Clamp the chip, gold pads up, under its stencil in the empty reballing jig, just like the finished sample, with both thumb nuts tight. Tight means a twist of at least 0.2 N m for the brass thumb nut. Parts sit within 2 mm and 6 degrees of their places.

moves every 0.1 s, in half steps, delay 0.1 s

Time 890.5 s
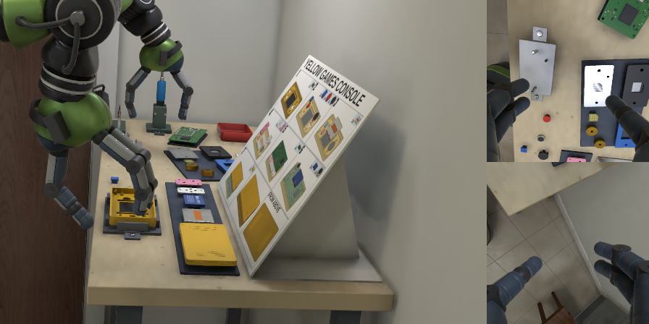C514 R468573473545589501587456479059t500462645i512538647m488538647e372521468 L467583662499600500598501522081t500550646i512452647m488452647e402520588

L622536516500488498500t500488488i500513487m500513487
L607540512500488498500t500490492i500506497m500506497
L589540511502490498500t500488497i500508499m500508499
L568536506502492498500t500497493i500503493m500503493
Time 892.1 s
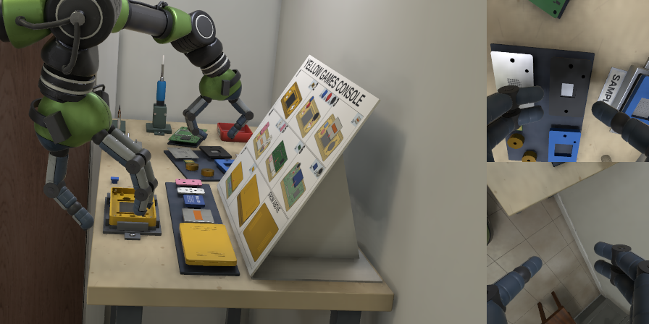C514 R468573473545589501587456479059t500462645i512538647m488538647e372521468 L494597665500600500595500532048t500533629i512468631m488468631e419514602

L498534498
L498528498
L498518500500500500500
hold
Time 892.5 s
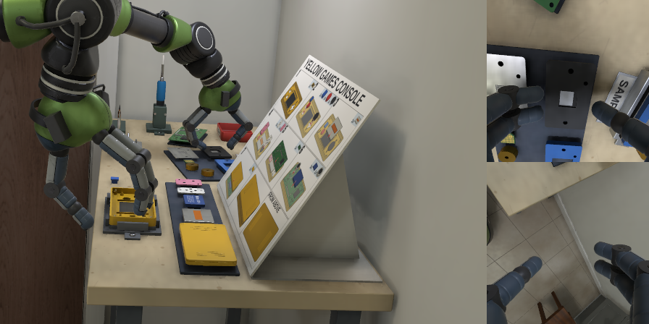C514 R468573473545589501587456479059t500462645i512538647m488538647e372521468 L494602665500600500595500532048t500533629i512468631m488468631e421513603

hold
Lt500496500i500504500m500504500
L498498498t500495500i500505500m500505500
Lt500495500i500505500m500505500
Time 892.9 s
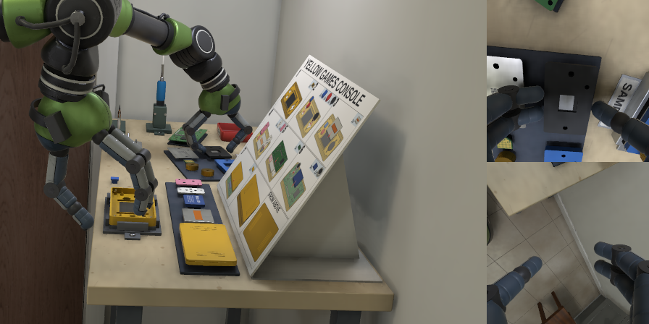C514 R468573473545589501587456479059t500462645i512538647m488538647e372521468 L494603665500600500595500532045t500531629i512470631m488470631e421513604

Lt500499500i500501500m500501500
Lt500498499i500501499m500502499
Li500501499
Lt500496499i500503499m500503499
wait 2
Lt500497499i500504499m500504499
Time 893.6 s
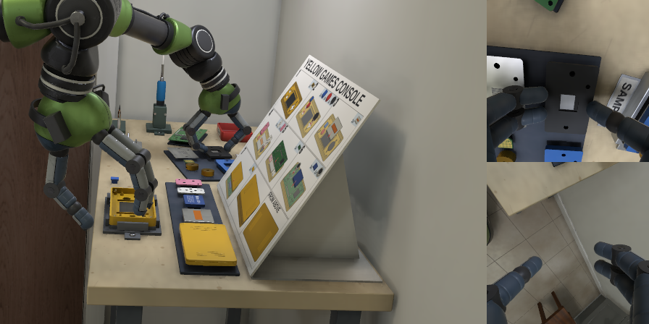C514 R468573473545589501587456479059t500462645i512538647m488538647e372521468 L494603665500600500595500532038t500527629i512472630m488472630e421513604

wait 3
L498496498
L498484498
L496472499
L484454498
L465444495500502500500
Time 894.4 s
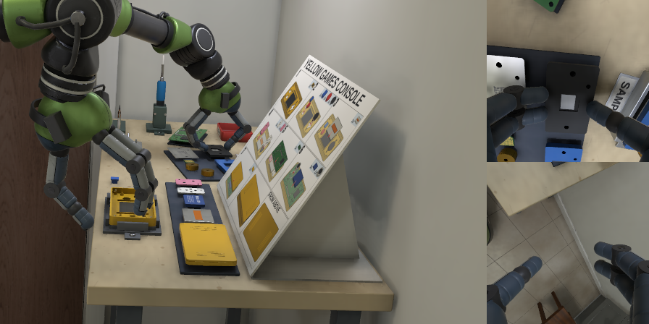C514 R468573474545589501587456479059t500462645i512538647m488538647e372521468 L494601665500600500595500532038t500527629i512473630m488472630e419514602

L430454490500506500500
L397474485500510500500
L370492481498514500500
L358498481500516500500
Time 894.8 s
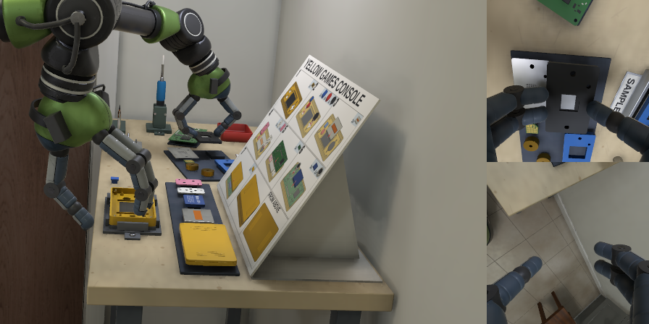C514 R468573473545589501587456479059t500462645i512538647m488538647e372521468 L483595664500600500596500529038t500527629i512473630m488473630e409518595

L358502481500516500500
L362502481500516502500
L376502483500514502500
L395502486500512502500
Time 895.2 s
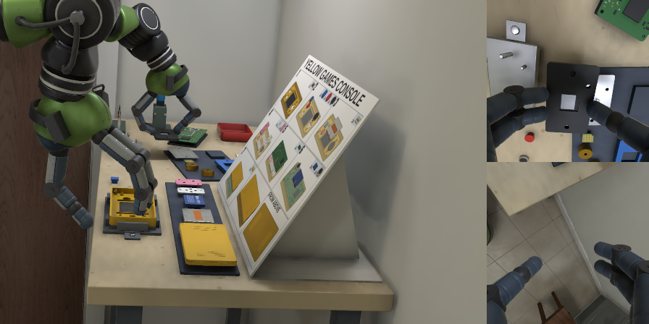C514 R468573473545589501587456479059t500462645i512538647m488538647e372521468 L461595661500600500598500520038t500528629i512473630m488473630e398520585

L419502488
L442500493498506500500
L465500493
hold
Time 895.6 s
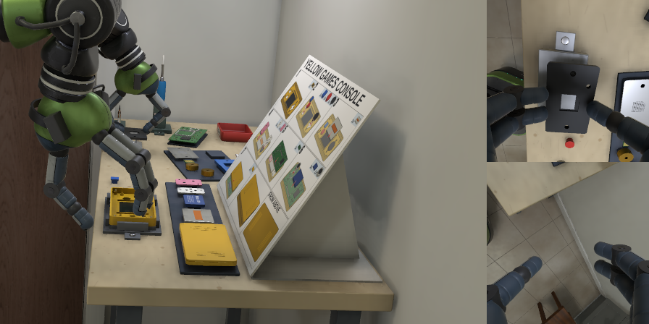C514 R468573473545589501587456479059t500462645i512538647m488538647e372521468 L448595660500600500599500516038t500528629i512473630m488473630e395521580

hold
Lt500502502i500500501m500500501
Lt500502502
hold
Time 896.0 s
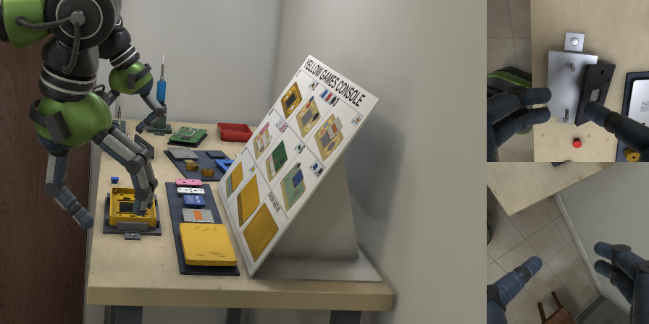C514 R468573473545589501587456479059t500462645i512538647m488538647e372521468 L447595659500600499599500515033t500526629i512475630m488475630e395521580

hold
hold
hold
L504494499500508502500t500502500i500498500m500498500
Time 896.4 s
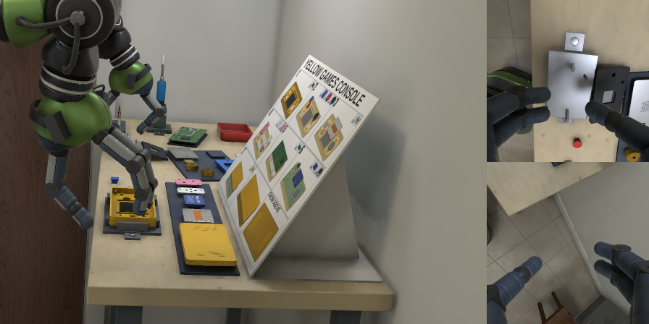C514 R468573473545589501587456479059t500462645i512538647m488538647e372521468 L447595659500600499599500515035t500526630i512475630m488475631e395521580

L508486501501518504500t500510505i500490505m500490505
L518478501499534506500t500518515i500482516m500482516
L527470502497550509500t500522515i500476515m500476515
L535468501494572513500t500521509i500483508m500483508
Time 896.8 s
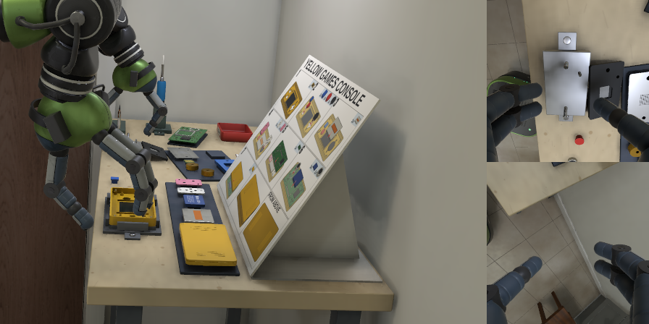C514 R468573473545589501587456479059t500462645i512538647m488538647e372521468 L449593660497600499600503501071t500544643i512456644m488456645e397521583

L541472502492590513500i500488502m500488502
L543480502488606514500
L545490503484616513500
L543500504480618513500
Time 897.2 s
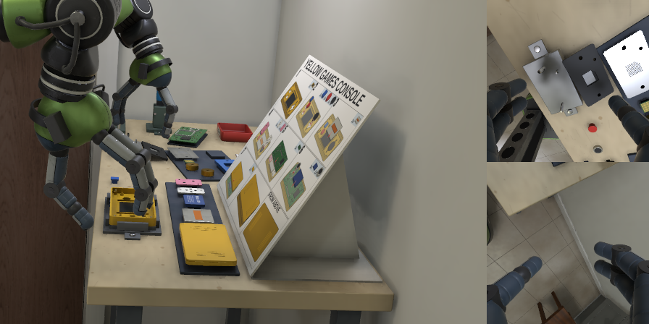C514 R468573473545589501587456479059t500462645i512538647m488538647e372521468 L456590660488599499586510450095t500557646i512445647m488444647e405518596

L543506502476614516500
L536512501476602516500
L530516499478586514500
L522516499481566511500
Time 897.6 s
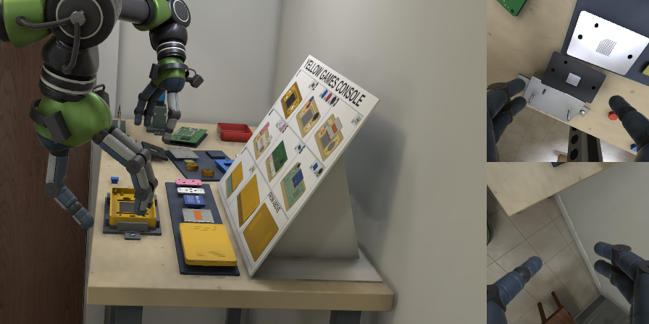C514 R468573474545589501587456479059t500462645i512538647m488538647e372521468 L462592661478598497543507410096t500557645i512444647m488444647e418511611

L514512498485548508500
L508506497491528505500
L502502498
L498500498498506502500
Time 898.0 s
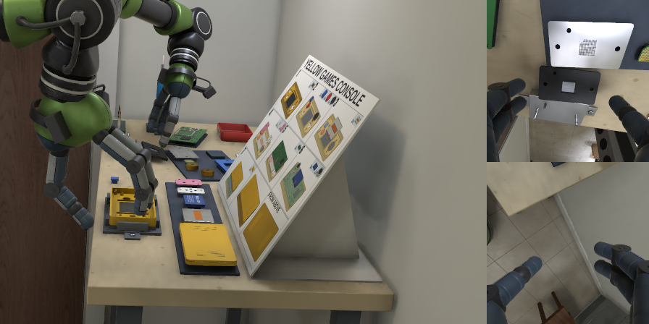C514 R468573473545589501587456479059t500462645i512538647m488538647e372521468 L464594660474596495523502403096t500557645i512444647m488444647e426505618

hold
L498498498
hold
hold
hold
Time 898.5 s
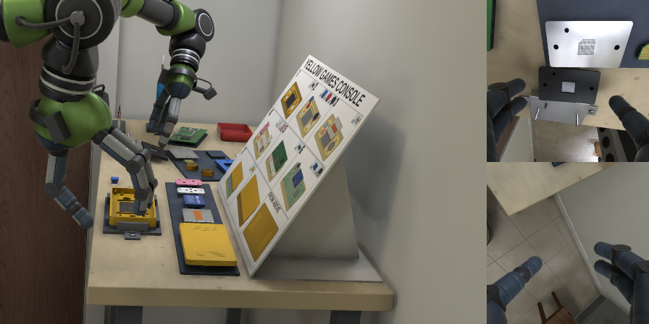C514 R468573473545589501587456479059t500462645i512538647m488538647e372521468 L464594660473596495522502403096t500557645i512444647m488444647e426504618

hold
L500498498
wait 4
L493508497
L491516497502500498500
L487524496
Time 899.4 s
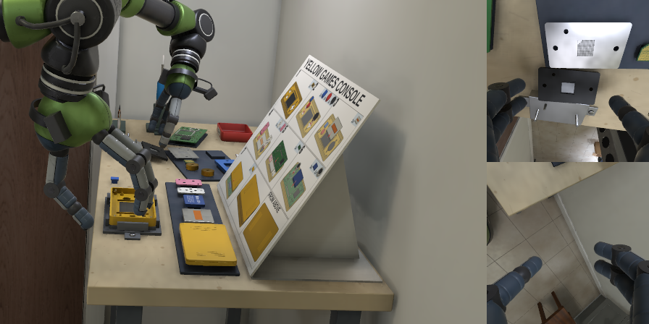C514 R468573473545589501587456479059t500462645i512538647m488538647e372521468 L464595660473596495522502403096t500557645i512444647m488444647e427504619

L488526498
L490524498
L491522497
L492518499
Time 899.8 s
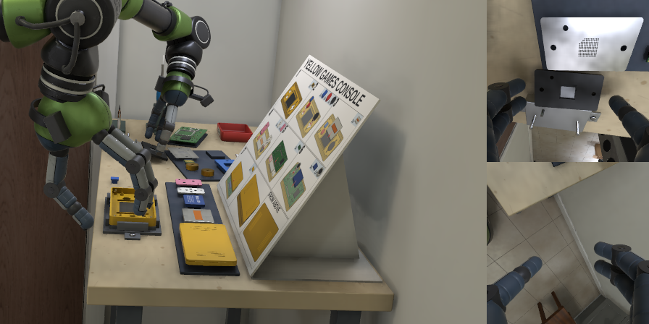C514 R468573473545589501587456479059t500462645i512538647m488538647e372521468 L463599660474596496522502403096t500557645i512444647m488444647e427503620

L494516499
L494510499
hold
hold
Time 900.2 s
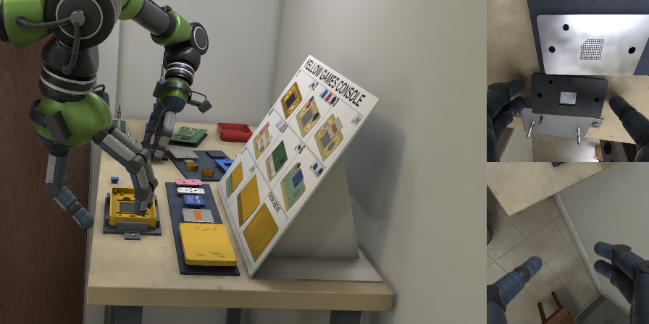C514 R468573473545589501587456479059t500462645i512538647m488538647e372521468 L462602660474596496522502403096t500557645i512444647m488444647e428502621

Lt500496500i500504500m500504500
Lt500495500i500505500m500505500
Lt500495500i500505500m500505500
Lt500495500i500505500m500505500
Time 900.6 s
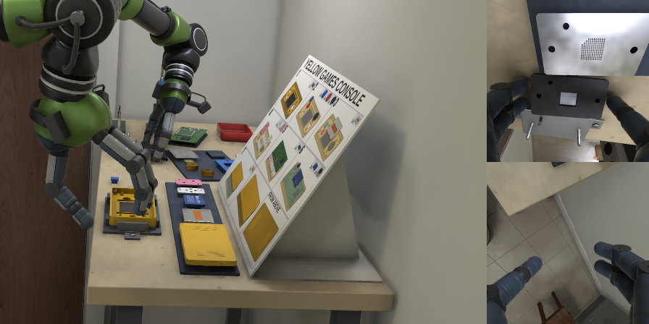C514 R468573473545589501587456479059t500462645i512538647m488538647e372521468 L462602660474596496522502403087t500553645i512448646m488448647e428502621

Lt500495500i500505500m500505500
Lt500498500i500502500m500501500
Lt500495500i500504500m500503500
Lt500491500i500507500m500506500
Lt500491500m500507500
Lt500490500i500509500m500509500
Li500510500
hold
Li500509500
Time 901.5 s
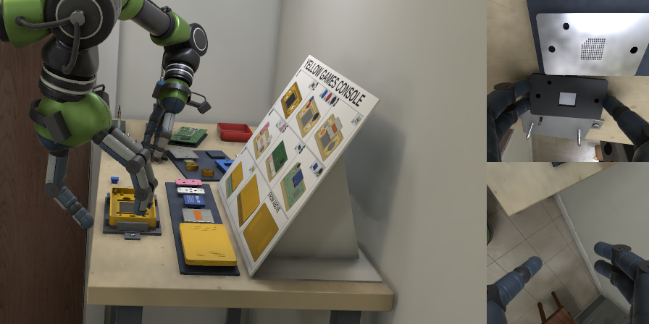C514 R468573473545589501587456479059t500462645i512538647m488538647e372521468 L462602660474596496522502403080t500548645i512452646m488452647e428502621

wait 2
R498494498 L498494498e502492502
R498482498e502482500 L498480498e502480502
R498462498e502464500 L498462498e502464502
R498446498e502452500 L498444498e498454498
R498436498e502444500 L498434498e497450494
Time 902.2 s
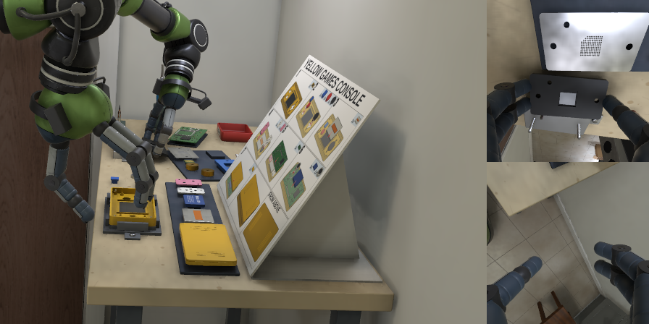C514 R468569473545589501587456479059t500462645i512538647m488538647e372517468 L462597660474596496522502403080t500548645i512452646m488452647e427498621

R498438498e502444500 L498434498e497446496
R498448498e502444500 L498446498e505438505
R498466498e500458500 L498464498e507450509
hold
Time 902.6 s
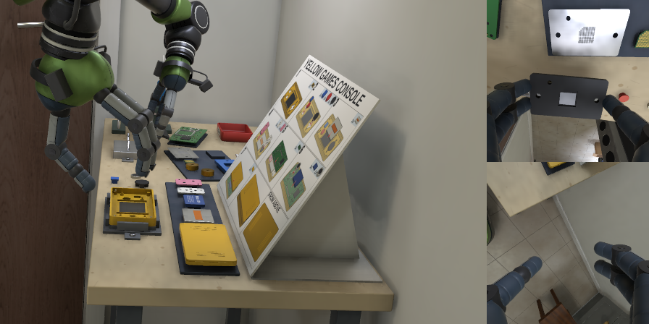C514 R468560473545589501587456479059t500462645i512538647m488538647e372508468 L462589660474596496522502403080t500548645i512452646m488452647e427490621

hold
hold
hold
L488498498499500496500
L477500497501502492500
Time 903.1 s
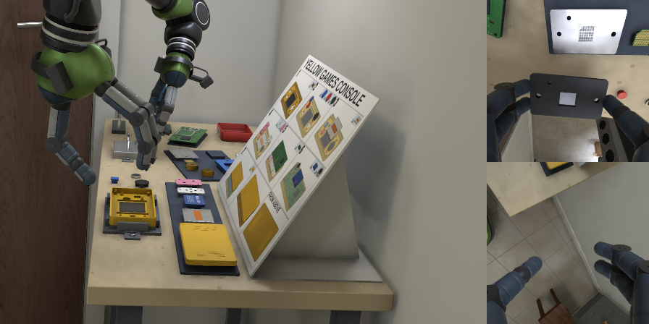C514 R468559473545589501587456479059t500462645i512538647m488538647e372507468 L462588660474596496522502403080t500548645i512452646m488452647e427489621

L459504496502506486500
L445506496503508477500
L433512496503510469500
L431516496506510461500
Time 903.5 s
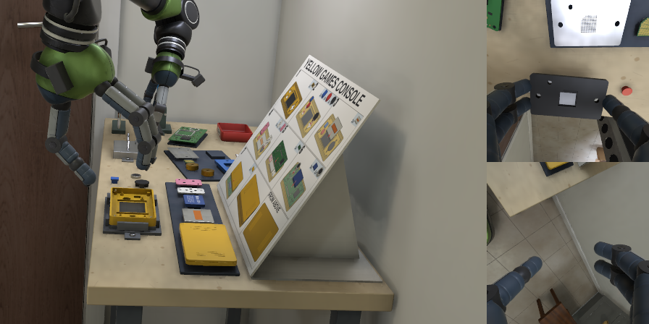C514 R468559473545589501587456479059t500462645i512538647m488538647e372507468 L456589660482598497520501402080t500548645i512452646m488452647e418496614

L441520497506508461500
L457520496505506467500
L473514496505504477500
hold
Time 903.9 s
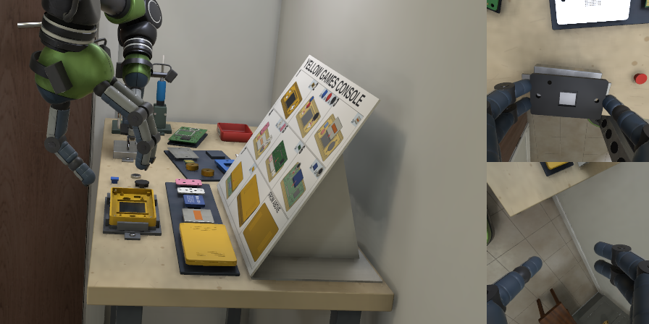C514 R468559473545589501587456479059t500462645i512538647m488538647e372507468 L448592660502600500516500401080t500548645i512452646m488452647e408501606

hold
hold
L498498498
hold
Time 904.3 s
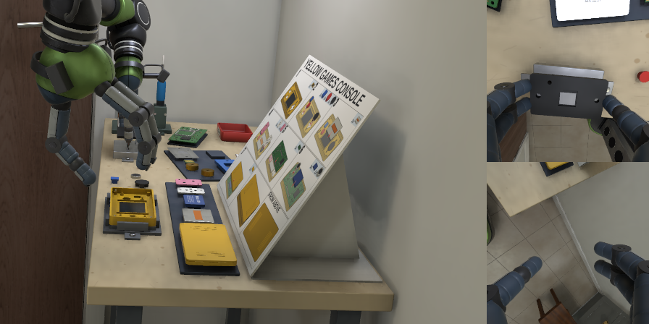C514 R468559473545589501587456479059t500462645i512538647m488538647e372507468 L447593660505600501515501401080t500548645i512452646m488452647e407502605

hold
L498500500
L498502500500502502500
L498506500
L498508498
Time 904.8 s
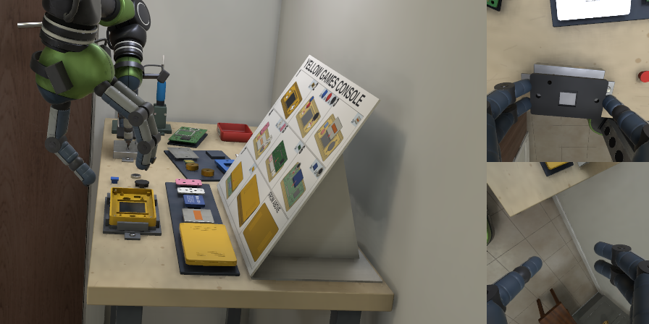C514 R468559473545589501587456479059t500462645i512538647m488538647e372507468 L447594660505600501514501401080t500548645i512452646m488452647e408501606

L498510498
L498510498
L498510498
L498510500
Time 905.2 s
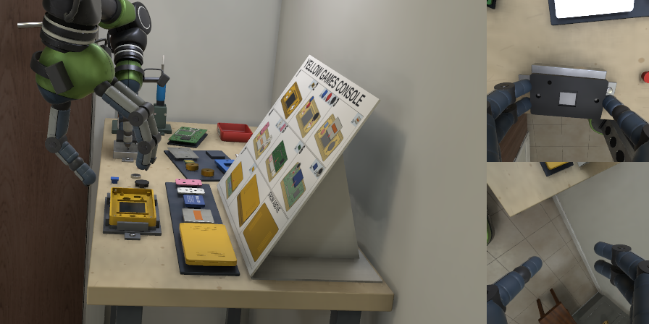C514 R468559473545589501587456479059t500462645i512538647m488538647e372507468 L447596660504600501514501401080t500548645i512452646m488452647e408501607

L498510500
L498512498
L498512498
L498510498
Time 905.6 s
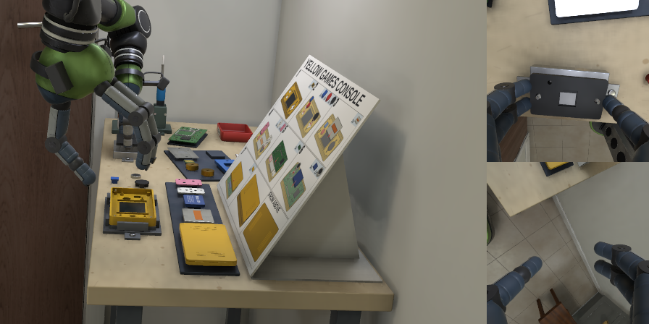C514 R468559473545589501587456479059t500462645i512538647m488538647e372507468 L447598660504600501514501401080t500548645i512452646m488452647e409500608

L498506498
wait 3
Lt500493500i500507500m500506500
Lt500498500i500502500m500502500
Lt500501500i500499500m500499500
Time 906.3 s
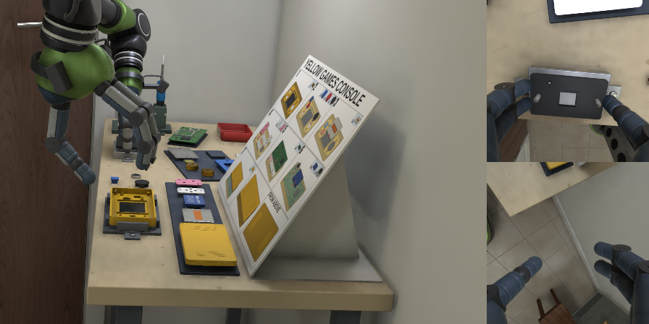C514 R468559473545589501587456479059t500462645i512538647m488538647e372507468 L447599660504600501514501401081t500550645i512451646m488451646e409500609

Lt500502500i500498500m500498500
Lt500503500i500497500m500496500
Lt500504500i500496500m500496500
Lt500505500i500496500m500495500
Lt500503500m500498500
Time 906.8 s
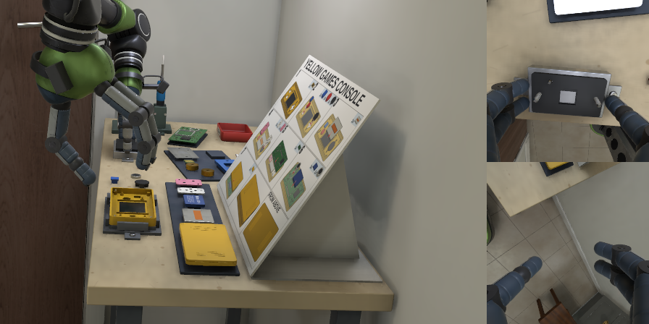C514 R468559473545589501587456479059t500462645i512538647m488538647e372507468 L447599660504600501514501401090t500554645i512447646m488447647e409500609

hold
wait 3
L498486498
L498472498t500495500i500505500m500504500
L500450498498494500500t500488497i500513497m500512497
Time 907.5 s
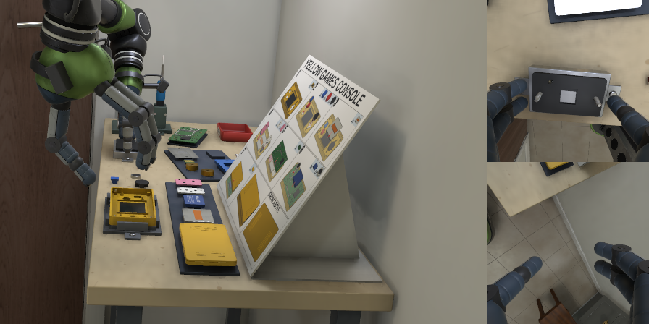C514 R468559473545589501587456479059t500462645i512538647m488538647e372507468 L447597660504600501514501401090t500554645i512447646m488447647e409500608

L507438493498486502500t500488495i500513495m500512496
L524450486496460503500t500487489i500514489m500513490
L545474475497432505500t500487487i500513487m500514487
L560494469496408503500t500488490i500511490m500512489
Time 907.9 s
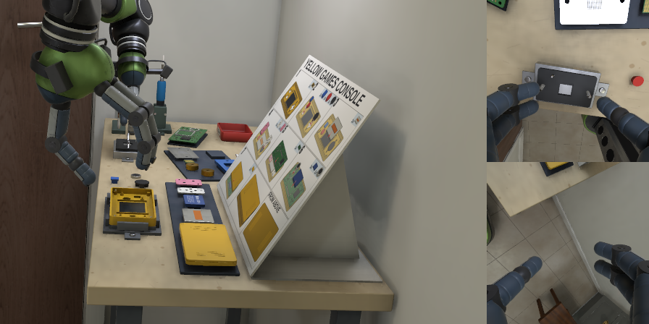C514 R468559473545589501587456479059t500462645i512538647m488538647e372507468 L450590658503600501531500405053t500536635i512466636m488465637e407502603

L569506463496396503500t500489494i500510495m500510494
L571510461496390501500t500491498i500509498m500509498
L573510461498388500500i500506499m500506499
L573510461498386498500t500495500i500505500m500505500
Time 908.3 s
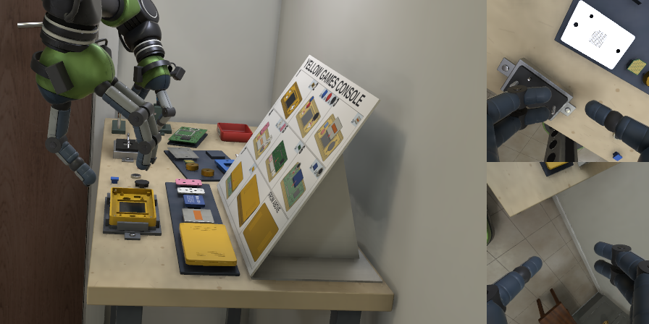C514 R468559473545589501587456479059t500462645i512538647m488538647e372507468 L461591653500600500577500437030t500524629i512477630m488477631e405504596

L573512459500388498500t500499500i500501500m500501500
L571512461500390498500t500497498i500502499m500502499
L567510463502396498500t500499500i500501500m500501500
L560510469502406498500t500497499i500502499m500502499
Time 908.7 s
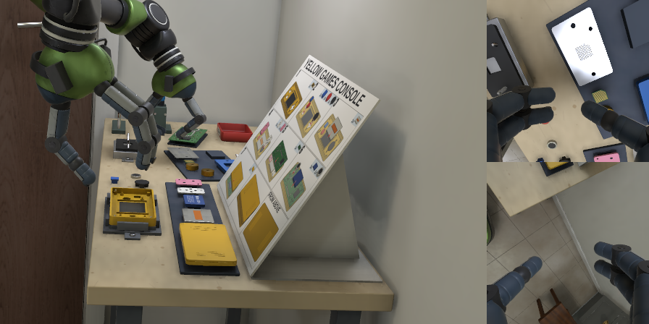C514 R468559473545589501587456479059t500462645i512538647m488538647e372507468 L473594647499600499600501491025t500521629i512480630m488479630e404506588

L552508472502422498500t500496498i500503499m500503499
L539506480501440496500t500500501i500500501m500501500
L528502486501458496500t500499500i500501500m500501500
L517500491502474498500t500501501i500500501m500500501
